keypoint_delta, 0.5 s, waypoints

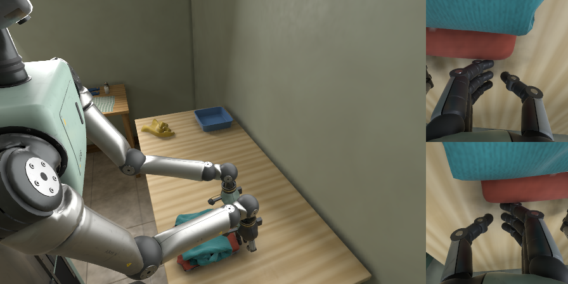R 135 864 558, 9 99 7, -34 -3 94, 13, tips 0 -16 144, 23 14 147, 0 15 147, -23 15 147. L 82 864 705, 10 99 0, -35 3 94, 12, tips 0 16 145, 23 -14 147, 0 -14 146, -23 -14 146. Base. Camera 897, 0 57 82, 100 0 0

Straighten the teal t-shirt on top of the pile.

R494500508500500494497500502t500500501i500502500m500500500r500500500 L491500506499500505502500496t500500500i500499500m500501499r500500500 B500500500
